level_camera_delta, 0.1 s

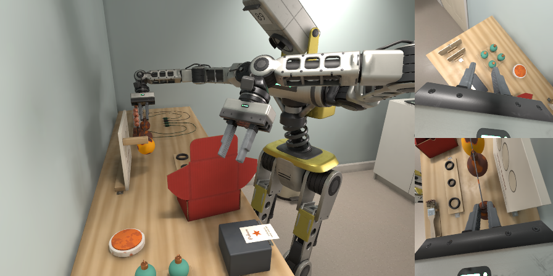R -301 385 1260, 12 80 -59, -98 0 -21, 16. L 50 254 554, -39 77 -51, -79 0 61, 36. Base. Camera 585, 0 36 93, 100 1 0

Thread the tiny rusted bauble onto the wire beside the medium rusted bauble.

R501500495500500500484 L500500500 B500500500
